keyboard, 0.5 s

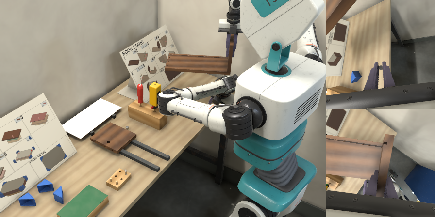R 325 847 1601, 1 100 -2, 99 -2 -16, 16. L 236 1048 1458, -14 81 57, 84 41 -36, 13. Base. Camera 1947, 0 59 81, 100 0 0

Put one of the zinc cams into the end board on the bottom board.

R> a76 f20 s9 e34 x16 L> a12 r33 w26 k2 e34 j33 x13
